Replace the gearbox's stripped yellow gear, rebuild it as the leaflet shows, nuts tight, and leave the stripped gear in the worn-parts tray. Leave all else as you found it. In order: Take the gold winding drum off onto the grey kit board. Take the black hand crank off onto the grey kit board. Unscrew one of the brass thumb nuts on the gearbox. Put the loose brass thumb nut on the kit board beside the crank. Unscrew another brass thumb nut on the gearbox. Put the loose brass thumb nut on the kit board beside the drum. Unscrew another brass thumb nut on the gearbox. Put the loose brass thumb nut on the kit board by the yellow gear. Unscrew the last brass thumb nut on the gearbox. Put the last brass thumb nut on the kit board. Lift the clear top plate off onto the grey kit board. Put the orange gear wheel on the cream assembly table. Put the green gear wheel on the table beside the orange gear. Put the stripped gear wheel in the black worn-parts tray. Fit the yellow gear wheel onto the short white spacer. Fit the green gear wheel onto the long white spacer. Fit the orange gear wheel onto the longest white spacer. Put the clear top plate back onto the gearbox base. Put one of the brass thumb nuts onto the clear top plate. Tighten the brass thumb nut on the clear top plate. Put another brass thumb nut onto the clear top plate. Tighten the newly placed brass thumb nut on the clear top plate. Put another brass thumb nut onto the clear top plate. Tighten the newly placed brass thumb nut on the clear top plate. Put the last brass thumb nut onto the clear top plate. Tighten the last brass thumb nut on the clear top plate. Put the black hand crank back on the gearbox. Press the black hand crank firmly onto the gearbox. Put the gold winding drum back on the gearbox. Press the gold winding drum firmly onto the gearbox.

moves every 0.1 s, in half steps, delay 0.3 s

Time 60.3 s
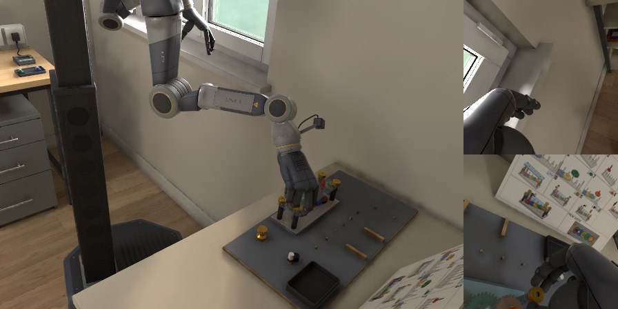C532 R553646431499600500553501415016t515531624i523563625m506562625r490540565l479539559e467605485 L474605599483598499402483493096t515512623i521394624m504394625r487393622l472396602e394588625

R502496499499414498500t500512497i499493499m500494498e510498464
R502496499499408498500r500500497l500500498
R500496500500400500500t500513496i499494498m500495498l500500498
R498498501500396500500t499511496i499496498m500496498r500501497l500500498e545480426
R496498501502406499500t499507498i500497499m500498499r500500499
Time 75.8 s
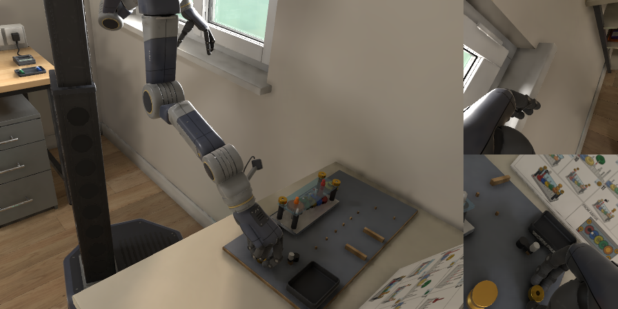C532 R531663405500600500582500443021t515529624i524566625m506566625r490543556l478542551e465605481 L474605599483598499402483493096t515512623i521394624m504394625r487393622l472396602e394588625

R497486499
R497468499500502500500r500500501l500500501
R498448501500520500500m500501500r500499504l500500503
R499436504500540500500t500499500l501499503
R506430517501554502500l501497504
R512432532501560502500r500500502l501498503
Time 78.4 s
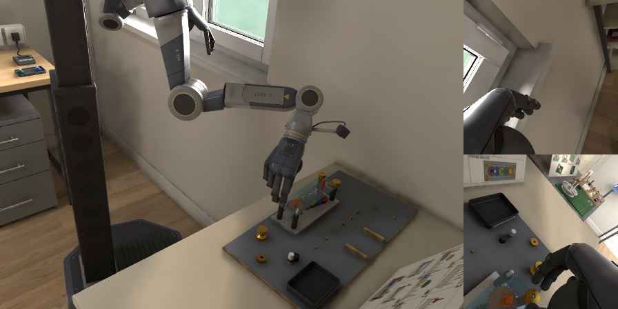C532 R545645439499600500453500412020t516531624i523566625m506565625r490540565l479539559e481602477 L474605599483598499402483493096t515512623i521394624m504394625r487393622l472396602e394588625

R497500499500498500500i501497501m500497501
R499498498499490498500t500503499i500499499m500499499
R500498500499454498500t500509498i499497499m500497498r500501498l501500498
R498496501500414500500t501514496i499496498m500495497r500500497
R497496499500394500500t500507498i500498499m500497499l501500497
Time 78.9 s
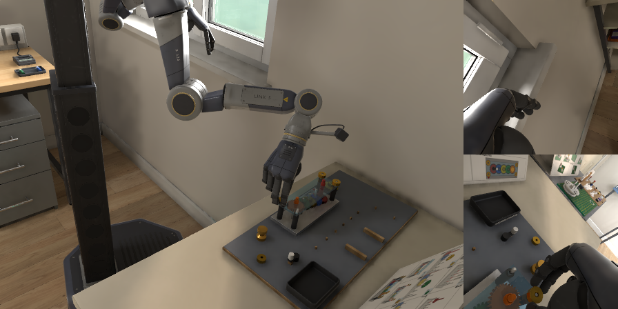C532 R545646439500600500455500410018t515529624i524562626m506561626r490540566l478539560e480603478 L474605599483598499402483493096t515512623i521394624m504394625r487393622l472396602e394588625

R497496497500394500500t500508498i500497499m500496499r500500497l501500497
R499496496499402498500t499509497i499496499m500495498r500500497
R499498496499408498500t499511497i499495499r500500497l500500498
R499498496499432498500t499506499i500498500m500497499r500500499
R499500498t500499500i500501500m500501500r500500502l500500501
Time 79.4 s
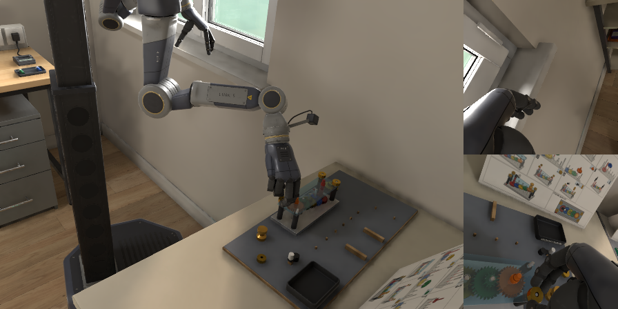C532 R545646439499600500544501410015t516531624i524562625m506561625r490540562l479539556e459606487 L474605599483598499402483493096t515512623i521394624m504394625r487393622l472396602e394588625

R500500500499514498500t500499500i500502500m500502500r500500502
R499498498502554499500t500498500i500503500m500503500
R499496496502580499500
R499498498500596500500
R500498500500606500500
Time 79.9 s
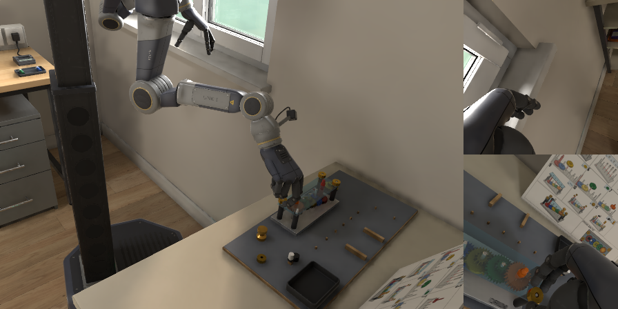C532 R545646439500600500554500416019t516529624i524563625m506563625r490540562l479539556e457605488 L474605599483598499402483493096t515512623i521394624m504394625r487393622l472396602e395588625

R498498501500610500500
R499500503501602502500t499503500i500497500m500497500r500500504l500500503e595480463
R498502501501564502500t499505499i500498500m500498500r500500503
Rt500511497i499496499m500496498r500501500l500500501
Rt501514495i499495498m500494497r500500497l500500497
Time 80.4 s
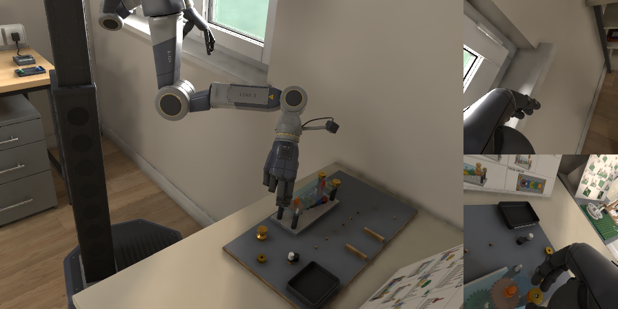C532 R545646439501600500462500408020t516529624i524564625m506564625r490540563l479539557e478603478 L474605599483598499402483493096t515512623i521394624m504394625r487393622l472396602e394588625

R497498499501492502500t501511497i499497499m500496498l501500497
R497498499500454500500t500511497i499496499m500496499r500500497
R497496499500412500500t500513496m499495498r500500497l501501498
R497496499500394500500t500514496i499495498m499494498l500500498
R497496497500394500500i500494498r500500497l500500498
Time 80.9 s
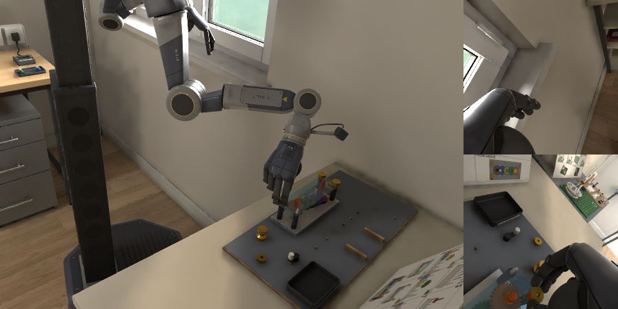C532 R545646439500600500467500406015t516532624i523562625m506562624r490540562l479539556e477603478 L474605599483598499402483492096t515512623i521394624m504394625r487393622l472396602e394588625

R498496494499402498500t500515496m500494498l500500498
R499498496499408498500i499493498r500501497l500501498
R499498496499432498500t500508498i499497499m500497499r500500499l500500499
R499500498499470498500t500500499i499500500m499500500r500500501l500500501
R499500498499514498500t500498500i500502500m500502500
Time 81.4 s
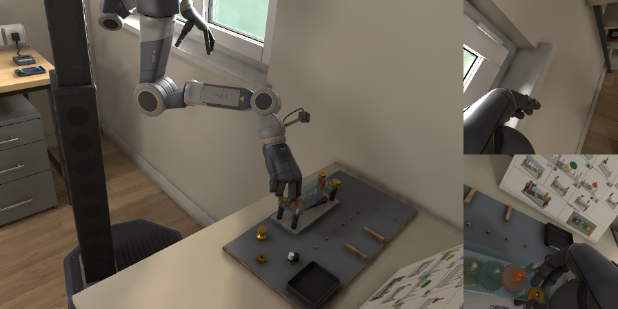C532 R545646439499600501558501419014t516533624i524562625m506562625r491540558l479540553e457605488 L474605599483598498402483493096t515512623i521394624m504394625r487393622l472396602e394588625

R499500498500554500500t499498500i500503500m500503500
R501498496500580500500i500502500r500500501
R501496497499596498500
R500496500500606500500i500499500
R498500501500610500500t501501499
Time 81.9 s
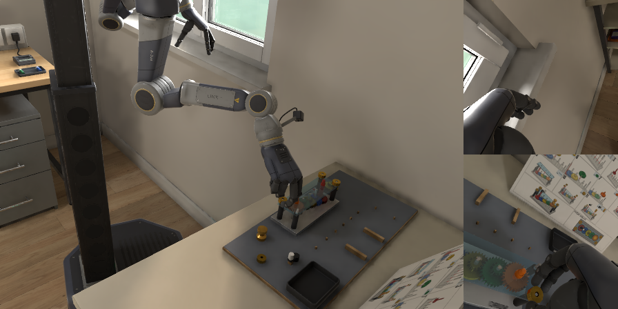C532 R545646439500600500539500408020t516529624i523565625m505564625r491540559l479540554e460606486 L474605599483598499402483493096t515512623i521394624m504394625r487393622l472396602e395588625

R500502500500602500500t501501499
R498502501501562502500e561484475
R498500501501522502500
Rt500499500i500501500r500500502l500500502
hold
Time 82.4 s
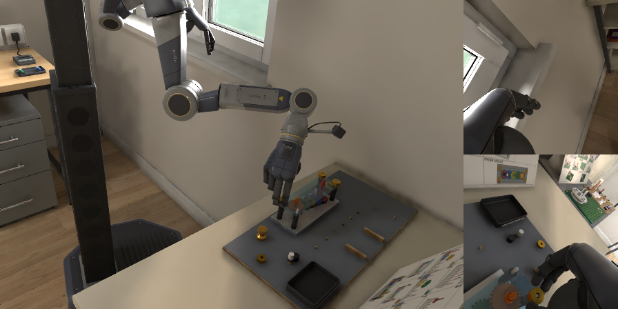C532 R545646439500600499454499411019t517530623i523564625m505565625r491540560l479540554e480602477 L475605599483598499402483493096t515512623i521394624m504394625r487393622l472396602e394588625

Rt498501501i500498501m501497501r499500506l500499505
Rt498502501
R497498499t499503500
R497498499502498499500t500504499i500498499m500498499
R498498501502490499500t501509498i500496499m500496498r500501498l501500498
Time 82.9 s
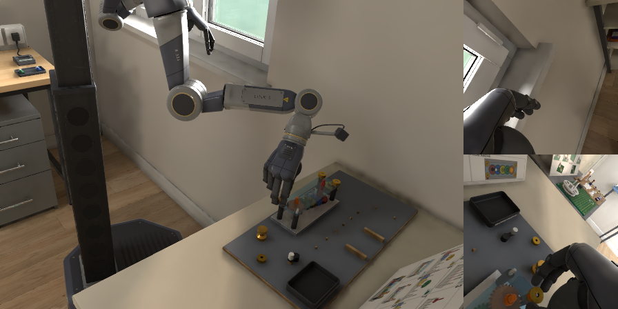C532 R545646439500600499452499412018t515530624i523563626m506563626r490540565l478539558e481602477 L474605599483598499402483492096t515512623i521394624m504394625r487393622l472396602e394588625

R498498501500452500500t501507498i500497499r500500497
R496496501500412500500t501508498i499497499l501501497
R496494499500396500500t500508498r500500497
R497496497499394498500t499509497i499496498m500496498r500500497l501500498
R499496496499402498500t499510497i499494498m500495498l500500498
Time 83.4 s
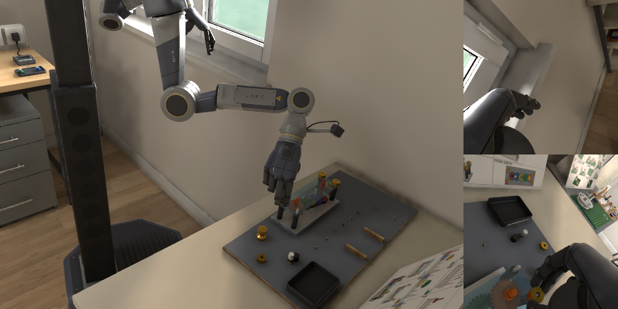C532 R545646439500600501487501401015t516532624i524562625m506562625r490540563l479539557e471605480 L474605599483598499402483493096t515512623i521394624m504394625r487393622l472396602e394588625

R499496496499410498500t499511496r500500497l500500498
R499498498499432498500t499506498i500497499m500497499r500500499l500500499
R500500500499470496500t500500501i500501500m500501500r500500501l500500501
R500500500499514498500t500498500i500502500m500502500
R499498498500554500500t500498500i500503500m500503500
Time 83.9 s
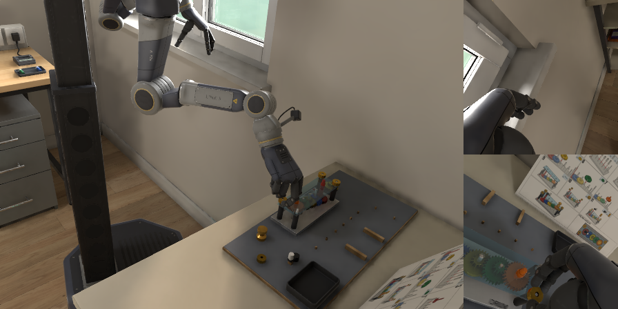C532 R545646439499600500567501425015t517532624i523562625m507561625r490540560l479540554e456605489 L474605599483598499402483493096t515512623i521394624m504394625r487393622l472396602e395588625

R499496496500580500500i500503500
R499496498500596500500t500499500i500502500m500502500
R500500500500606500500
R498500501500610500500
R496500501500602500500t499503500i500497500m500497500r500500505l501499504
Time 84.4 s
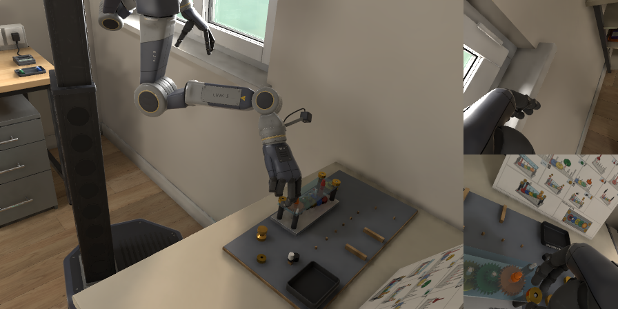C532 R545646439500600500521500402021t516529624i523565625m507564625r490540561l478540555e463606484 L474605599483598498402483493096t515512623i521394624m504394625r487393622l472396602e395588625

R498500501501564502500
R498502501t499501500i500499500m499500500
Rt500505499m500499499r500501500
R497498499500492500500t500509497i500498499m500497498r500500497l500500498
R497498499500452500500t500507498i500498499m500497499
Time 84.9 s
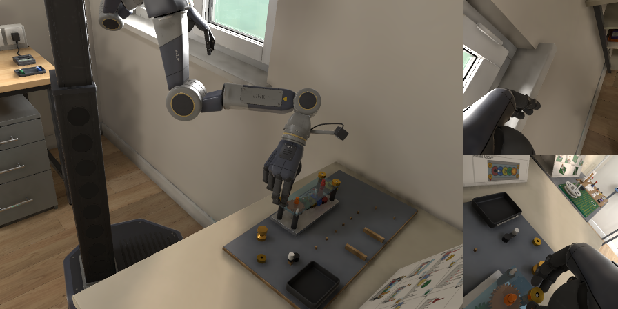C532 R545646439500600500453500412018t515530624i523563625m506563625r490540566l479539559e481602477 L475605599483598499402483493096t515512623i521394624m504394625r487393622l472396602e394588625

R497498499500412500500t500507498r500500497l501500497
R497496499500396500500t500508498i500498500m500497500r500500497l501501497
R497494497500392500500t500509498m500497499r500500497
R499496496499400498500t500510497i499497499m500496498r500500497l500500498
R499498496499408498500t500512497i499496499m500495498r500500497l500500498
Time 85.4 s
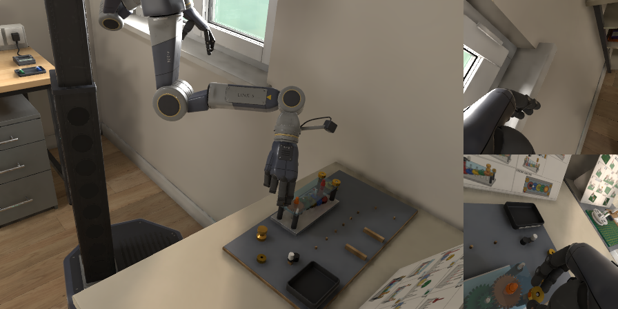C532 R545646439500600500506500400015t516532624i524563624m506562624r490540562l479539556e466605482 L474605599483598499402483493096t515512623i521394624m504394625r487393622l472396602e394588625

R499498496499432498500t500506498i500498499m500498499r500500499l500500499
R499500498499470496500t500499500i501500500m500500501r500500501l500500501
R500500500499512498500t499498500i500502500m500502500
R499498498500554500500t499498500i500503500m500503500
R501498496500582500500r500500501
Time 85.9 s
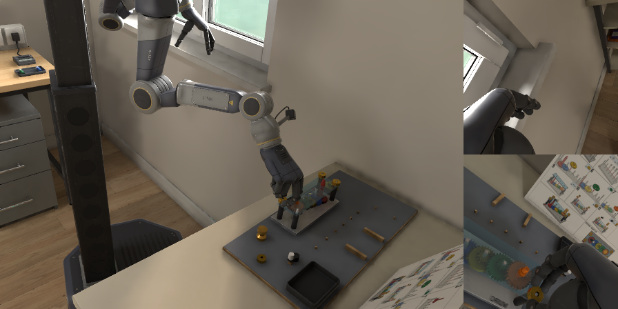C532 R545646439500600500568500427016t517532624i524563624m506562624r490540559l479540554e456605490 L474605599483598499402483493096t515512623i521394624m504394625r487393622l472396602e395588625

R499496498500596500500i500501500
R498496501500604500500i500499500e578492450
R498500501500608500500
R497502497500604500500t500499500i500500501m500501501r500500502l500500502
R500502500501564502500
